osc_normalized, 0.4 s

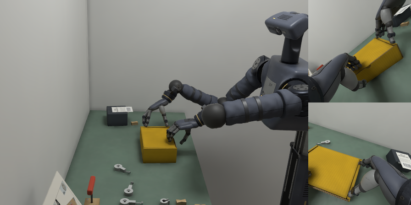R 584 -200 935, -3 43 -90, 100 5 -2, 92, tips 18 -8 125, 24 97 127, 4 101 126, -12 102 121, -27 100 104. L 494 -49 926, 32 1 -95, -95 0 -32, 43, tips 15 -17 124, 21 -76 125, 4 -74 124, -12 -77 122, -27 -79 109. Base. Camera 647 1471 1678, -3 -94 -35, -100 1 4

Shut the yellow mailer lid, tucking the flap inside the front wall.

[-0.002, 0.004, 0.163, 0.000, 0.000, 0.000, 0.01, 0.011, 0.211, 0.001, -0.001, -0.108, 0.013, 0.000, -0.075, 0.000, 0.000, -0.050, 0.000, 0.002, -0.041, 0.014, 0.008, 0.012, 0.170, -0.006, 0.006, -0.014, 0.31, -0.001, -0.026, -0.004, 0.000, 0.023, 0.003, 0.000, 0.035, 0.000, 0.000, 0.045, -0.003, -0.001, 0.041, 0.000, 0.000, 0.000, 0.000]
